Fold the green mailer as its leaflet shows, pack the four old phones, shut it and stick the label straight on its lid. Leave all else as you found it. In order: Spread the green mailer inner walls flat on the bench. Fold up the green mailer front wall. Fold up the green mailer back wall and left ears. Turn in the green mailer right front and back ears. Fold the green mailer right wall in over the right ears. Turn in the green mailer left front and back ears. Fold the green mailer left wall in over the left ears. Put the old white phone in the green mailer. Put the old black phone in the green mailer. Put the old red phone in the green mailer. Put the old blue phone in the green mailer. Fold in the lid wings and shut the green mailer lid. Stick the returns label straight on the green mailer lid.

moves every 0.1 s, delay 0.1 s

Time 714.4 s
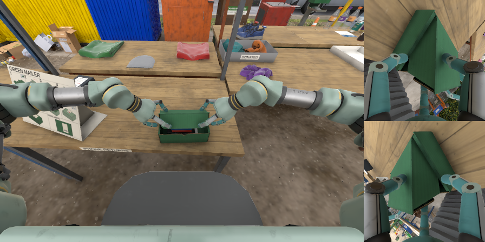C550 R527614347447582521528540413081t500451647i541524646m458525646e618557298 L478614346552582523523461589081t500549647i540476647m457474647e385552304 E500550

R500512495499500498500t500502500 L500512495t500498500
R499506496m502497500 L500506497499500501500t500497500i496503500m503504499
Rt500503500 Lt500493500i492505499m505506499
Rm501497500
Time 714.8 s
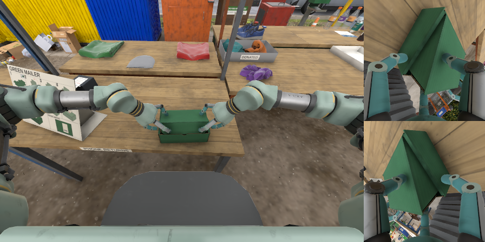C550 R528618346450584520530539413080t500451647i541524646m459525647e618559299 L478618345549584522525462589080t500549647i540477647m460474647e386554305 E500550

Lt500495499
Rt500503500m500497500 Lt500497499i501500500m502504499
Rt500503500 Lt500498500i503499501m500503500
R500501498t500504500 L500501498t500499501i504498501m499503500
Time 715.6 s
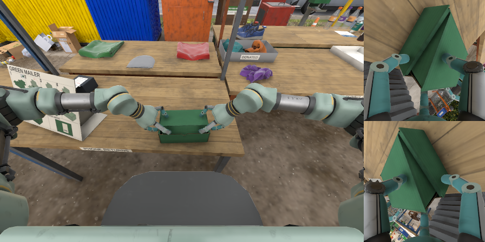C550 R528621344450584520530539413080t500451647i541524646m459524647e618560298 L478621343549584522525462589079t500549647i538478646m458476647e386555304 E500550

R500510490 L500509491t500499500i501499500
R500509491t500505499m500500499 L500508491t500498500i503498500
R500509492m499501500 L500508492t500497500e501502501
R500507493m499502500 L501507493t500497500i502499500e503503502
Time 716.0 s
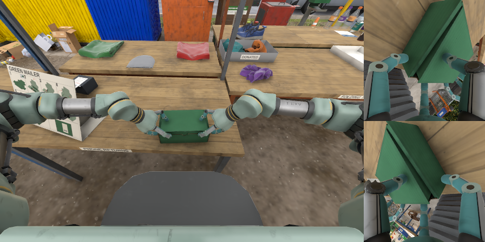C550 R528624341450584520530539413078t500453646i541524646m459522646e619562297 L478624340549584522525462589081t500549646i541477647m458476647e385557304 E500550

L501504496
R500501498
hold
hold
Rt500502500 Lt500498501
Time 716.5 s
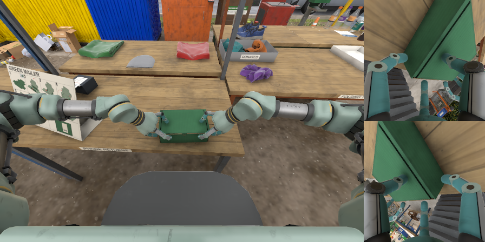C550 R528625341450584520530539413079t500453646i541524646m459524646e619563297 L478625339549584522525462589080t500548646i541476647m458476647e385557304 E500550

R501493498t500508500i494496500m506497500 L499493498t500493500i494503500m506503500
R504477497t500512500i490494500m510494500 L496476497t500488500i490506500m510506500
R506459499t500512500i490494500m510494500 L493459501502500500500t500488500i490506500m510506500
R507445505t500511500i490494500m510494500e504469499 L490451514508501497500t500488500i490506500m511506500
R506444517t500502500i497498500m503498500e499468504 L490454530514502495500t500488500i490506500m511506500
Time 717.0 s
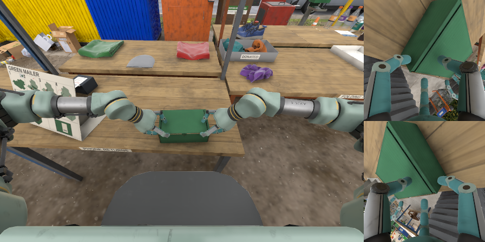C550 R529619340450584520530538413059t500464646i533519647m467519647e620559295 L477619339549584522525462589061t500537647i533481647m466481647e384553302 E500550

R504452536t500509497i488493496m512493496e488474513 L489463548520502492500t500494500i491505500m509505500
R501467544t500503500i497498500m504498500e483481517 L487470559525503492500t500495500i495503500m505503500
R500481533t500508498i490494497m510494497e486492514 L483473563527503493500t500497499i498501499m503502499
Rt500497502i502501502m498501502e492495507 L480471561529503495500t500491497i492505496m509505496
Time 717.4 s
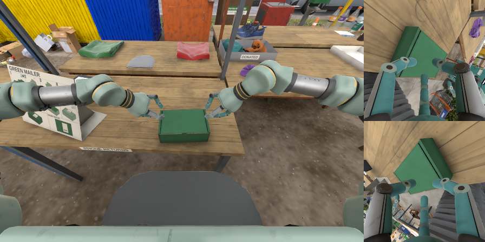C550 R531602351450584519530538413038t500473645i523514645m477513645e618550299 L474604355556574538523442578038t500527647i523487647m477487647e380550299 E500550

R500497501t500498501 L476467557531502496500t500499500i499501500m501501500e494507493
Re498503502 L473465552532502498500
L469460550533502500500i503498502m497498502
L465460547534502501500
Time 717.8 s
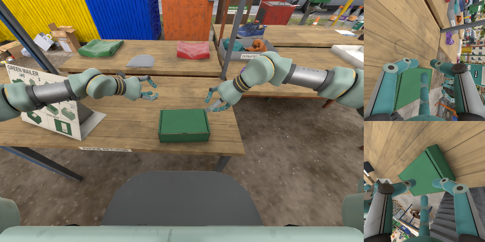C550 R531600354450584519530538413041t500471646i524514647m475514647e617547300 L466593376561552559522417551031t500523646i520489646m480489646e377552295 E500550

L462459543534501503500t500501500
L460456537535501505500
L458452531536501507500
L456450523537502508500
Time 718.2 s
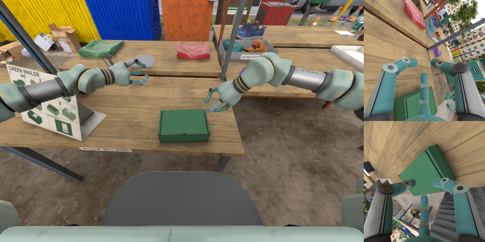C550 R531601354450584520530538413042t500471646i525515647m475514647e617549300 L453578393562526574526404513034t500525646i522488647m479488647e375553293 E500550

L455449513538504510500e496486495
L457455500536509514500e495483492
L460468482531516519500
L464480468525521524500
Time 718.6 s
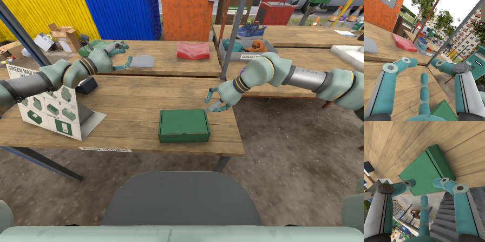C550 R531600354450584520530538413042t500471646i525515647m475514647e617549300 L437560400564499577536412468034t500525646i522488647m479488647e373547290 E500550

L466488460521524527500
L471492463517522524500
L482495476511514516500
hold
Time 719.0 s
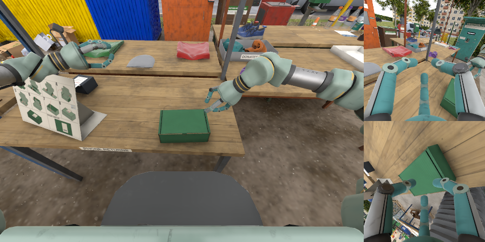C550 R531600354450584520530538413042t500471646i525515647m475514647e617549300 L425555388582501557546439435034t500525646i522488647m479488647e370540285 E500550

hold
hold
hold
hold
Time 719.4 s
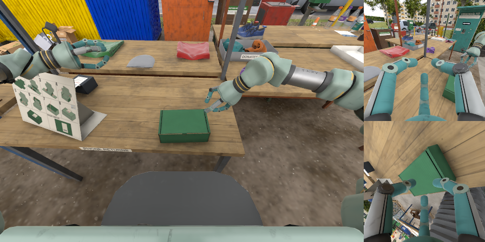C550 R531600354450584520530538413042t500471646i525515647m475514647e617549300 L423555385585504553546445430034t500525646i522488647m479488647e370539284 E500550

hold
R501498498 L502497498
hold
hold
hold
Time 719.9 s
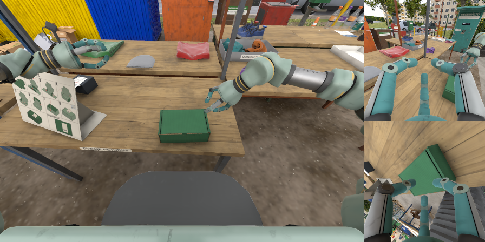C550 R531600354450584520530538413042t500471646i525515647m475514647e617549300 L423554385585504553546445430034t500525646i522488647m479488647e370539284 E500550

R501499499
B501502500
B501507499
B502514497
B502521495
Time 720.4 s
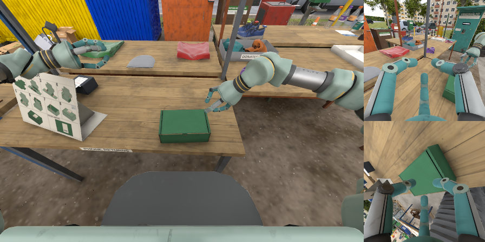C550 R531600354450584520530538413042t500471646i525515647m475514647e617549300 L423554385585504553546445430034t500525646i522488647m479488647e369539284 E500550

B503528494
L497500498 B504534493
B505540492
B505545491
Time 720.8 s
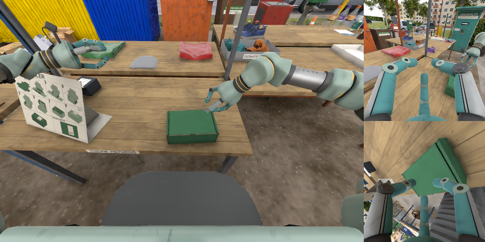C550 R531600354450584520530538413042t500471646i525515647m475514647e618549300 L423554385585504553546445430034t500525646i522488647m479488647e371539284 E500550

B506550490
B507555489
B507559488
B507563487
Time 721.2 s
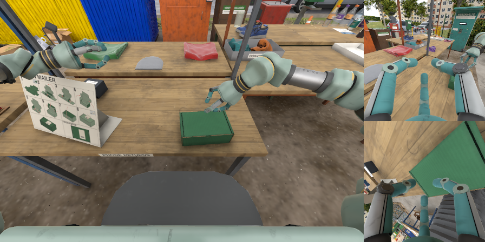C550 R531600354450584520530538413042t500471646i525515647m475514647e619549300 L423554385585504553546445430034t500525646i522488647m479488647e372539284 E500550

B508566486
B509568485
B509570485
B508571485
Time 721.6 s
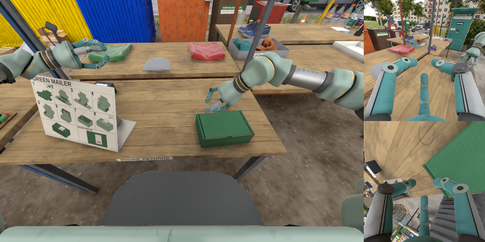C550 R531600354450584520530538413042t500471646i525515647m475514647e620549300 L423554385585504553546445430034t500525646i522488647m479488647e373539283 E500550

B508572485
B509571485
B509571486
B509569486
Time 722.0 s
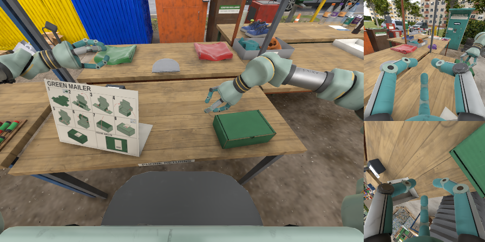C550 R531600354450584520530538413042t500471646i525515647m475514647e621549300 L423554385585504553546445430034t500525646i522488647m479488647e373539283 E500550

B508568486
B508565486
B507562487
B507558488
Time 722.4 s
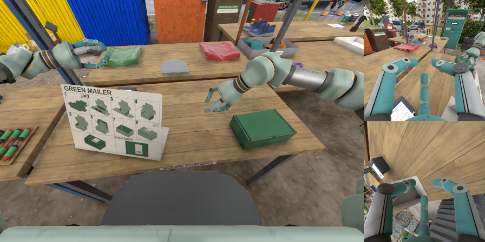C550 R531600354450584520530538413042t500471646i525515647m475514647e620549300 L424555385585504553546445430034t500525646i522488647m479488647e373539283 E500550

B507554489
B506549490
B505544491
B504538492
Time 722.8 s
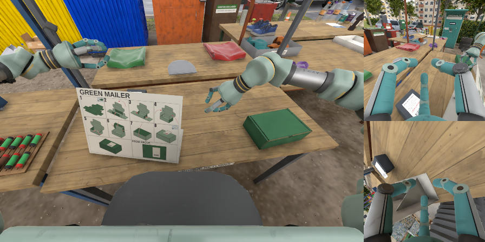C550 R532600354450584520530538413042t500471646i525515647m475514647e620549299 L424555385585504553546445430034t500525646i522488647m479488647e372539283 E500550

B504532493
B503526494
B502520496
B502514497
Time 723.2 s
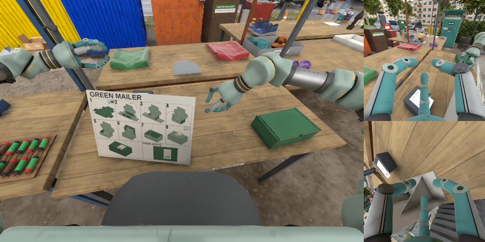C550 R532600354450584520530538413042t500471646i525515647m475514647e619549299 L424554385585504553546445430034t500525646i522488647m479488647e371539284 E500550

hold
hold
hold
hold
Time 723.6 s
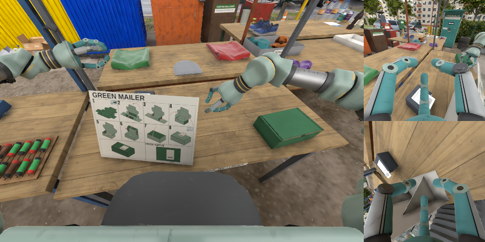C550 R532600354450584520530538413042t500471646i525515647m475514647e618549299 L424554385585504553546445430034t500525646i522488647m479488647e370539284 E500550

hold
hold
hold
hold
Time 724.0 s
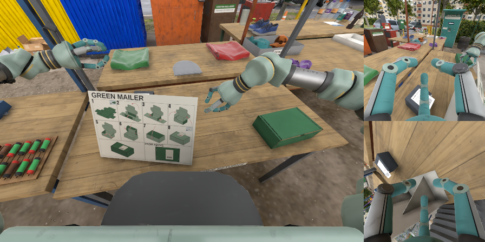C550 R531600354450584520530538413042t500471646i525515647m475514647e617549300 L423554385585504553546445430034t500525646i522488647m479488647e370539284 E500550

hold
L501523498
L501548498
L499569498
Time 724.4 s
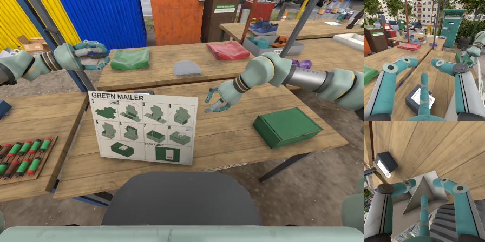C550 R531600354450584520530538413042t500471646i525515647m475514647e617549300 L423558385585504553546445430034t500525646i522488647m479488647e369539285 E500550

L499571497
L501568494
L504563490
L507557486
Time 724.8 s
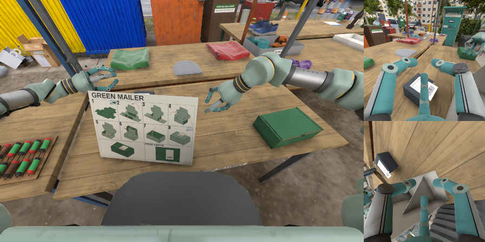C550 R531600354450584520530538413042t500471646i525515647m475514647e617549299 L423587384585504553546445430034t500525646i522488647m479488647e371555288 E500550

L508553484
L509552483
L509551483
L509547483
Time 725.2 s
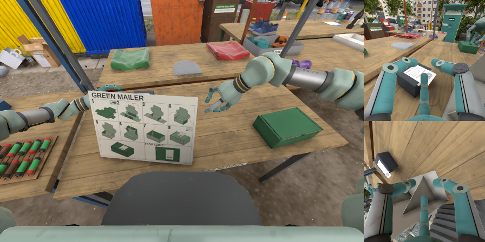C550 R531600354450584520530538413042t500471646i525515647m475514647e617549300 L425604379585504553546445430034t500525646i522488647m479488647e372563288 E500550

L510541483
L511534484
L511529486
L508518490
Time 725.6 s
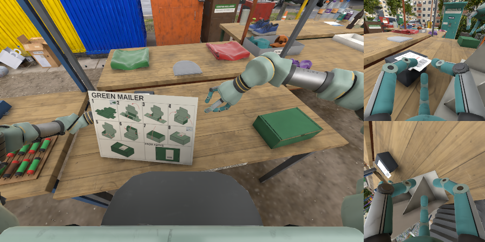C550 R531600354450584520530538413042t500471646i525515647m475514647e617549300 L429619374585504553546445430034t500525646i522488647m479488647e373572287 E500550

hold
hold
L501498499
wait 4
L500498500
hold
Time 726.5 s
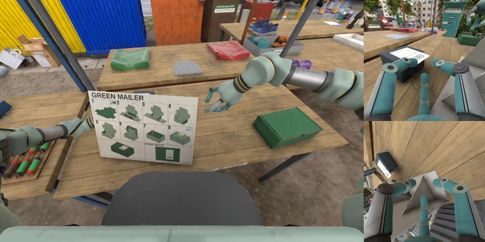C550 R531600354450584520530538413042t500471646i525515647m475514647e617549300 L430622372585504553546445430034t500525646i522488647m479488647e374575287 E500550

hold
hold
L509499504
L517500509501500501500
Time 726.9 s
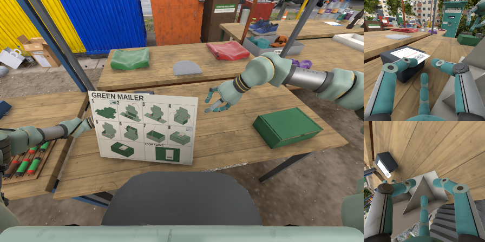C550 R531600354450584520530538413042t500471646i525515647m475514647e617549300 L430622372585504553546445430034t500525646i522488647m479488647e374575287 E500550

L523500513
L521500514
L517499513
L511499511
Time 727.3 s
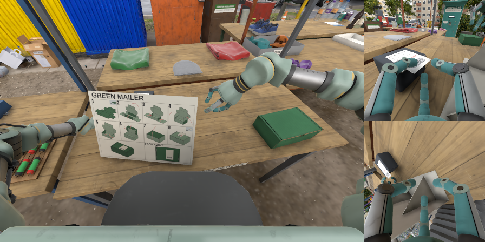C550 R531600354450584520530538413042t500471646i525515647m475514647e617549300 L437623377585504553546446430034t500525646i522488647m479488647e378576291 E500550

L508498509
L505499508
L504498505
L502499502
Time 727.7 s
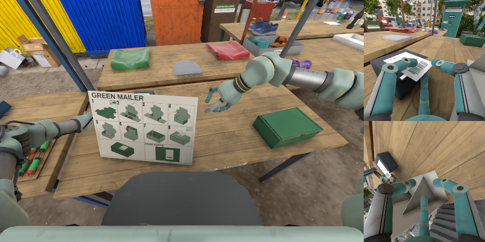C550 R531600354450584520530538413042t500471646i525515647m475514647e617549300 L440623381585504553546446430034t500525646i522488647m479488647e381577294 E500550

hold
hold
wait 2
Lt500496500i496502500m504502500
Lt500495500m504503500
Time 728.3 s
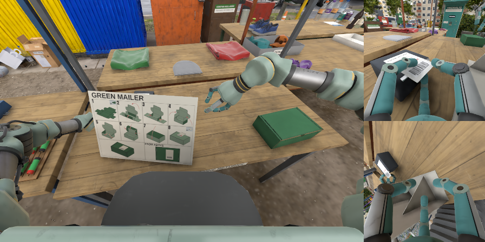C550 R531600354450584520530538413042t500471646i525515647m475514647e617549300 L440623381585504553546446430034t500525646i522488647m479488647e382577295 E500550

Lt500495500i496503500m505503500
Lt500495500i496503500m505503500
Lt500495500i496503500m505503500
Lt500495500i495502500m505503500
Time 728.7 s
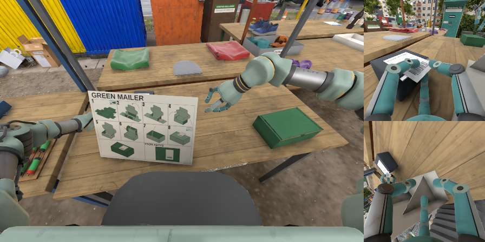C550 R531600354450584520530538413042t500471646i525515647m475514647e617549300 L440623381585504553546446430021t500518647i517491647m485491647e382577295 E500550

Lt500495500i495502500m505503500
Lt500495500i495502500m505503500
Lt500495500i495503500m505503500
Lt500495500i495503500m505503500
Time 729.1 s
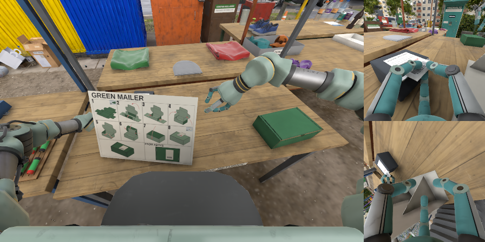C550 R531600354450584520530538413042t500471646i525515647m475514647e617549300 L440623381585504553546446430008t500512647i511493647m490495647e381577295 E500550

Lt500495500i495503500m506503499
Lt500494500i495503500m502501499
Lt500497498i496502497m506503496
Lt500493495i490505493m512507492
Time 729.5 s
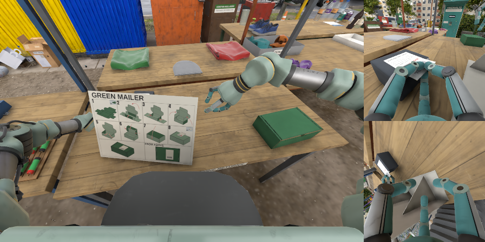C550 R531600354450584520530538413042t500471646i525515647m475514647e617549300 L440623381585504553546446430002t500508648i507496648m491495648e381577295 E500550

Lt500491494i489507492m515509491
Li489506493
L500498499
L500499499
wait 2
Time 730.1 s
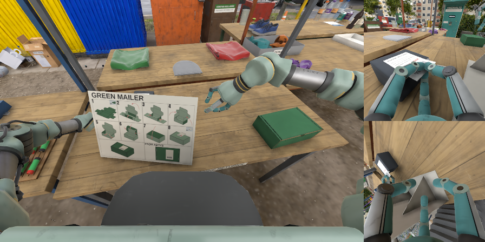C550 R531600354450584520530538413042t500471646i525515647m475514647e617549300 L440623381585504553546446430000t500508646i506497646m493496647e382577295 E500550

L500499499
hold
hold
L500499499
